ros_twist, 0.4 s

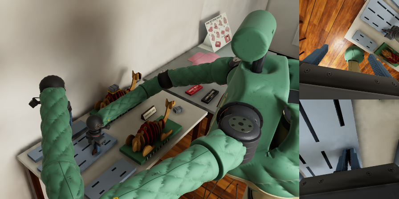R 787 -54 38, 0 0 -100, -96 29 0, 9. L 718 308 512, 0 0 -100, 0 -100 0, 110. Base. Camera 156 990 1296, 24 -77 -59, -94 -32 4

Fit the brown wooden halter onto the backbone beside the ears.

right_twist: {linear: {x: 0.001, y: 0.000, z: 0.024}, angular: {x: 0.00, y: 0.00, z: 0.00}}
right_gripper: {position: 0.000}
left_twist: {linear: {x: 0.000, y: 0.000, z: 0.000}, angular: {x: 0.00, y: 0.00, z: 0.00}}
left_gripper: {position: 0.110}
cmd_vel: {linear: {x: 0.000, y: 0.000}, angular: {z: 0.000}}
